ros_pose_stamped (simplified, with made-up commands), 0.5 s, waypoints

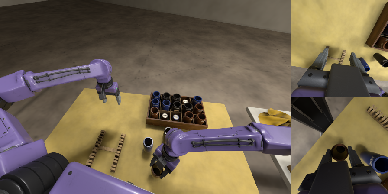R 225 -3 104, -35 20 -91, 49 87 0, 53. L 442 320 222, -1 0 -100, 20 -98 0, 72. Base. Head 18 49. Camera 125 24 701, 63 20 -75, 30 -95 0
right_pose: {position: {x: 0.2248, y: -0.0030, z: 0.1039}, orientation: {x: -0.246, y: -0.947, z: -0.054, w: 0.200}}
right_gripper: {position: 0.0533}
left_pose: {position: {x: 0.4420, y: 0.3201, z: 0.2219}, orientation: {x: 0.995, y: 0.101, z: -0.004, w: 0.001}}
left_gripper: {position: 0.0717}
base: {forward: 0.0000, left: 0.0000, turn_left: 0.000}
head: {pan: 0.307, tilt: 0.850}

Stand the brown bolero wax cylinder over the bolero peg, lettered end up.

right_pose: {position: {x: 0.2762, y: -0.0121, z: 0.1991}, orientation: {x: -0.363, y: -0.908, z: -0.076, w: 0.194}}
right_gripper: {position: 0.0474}
left_pose: {position: {x: 0.4419, y: 0.3200, z: 0.2221}, orientation: {x: 0.995, y: 0.101, z: -0.004, w: 0.000}}
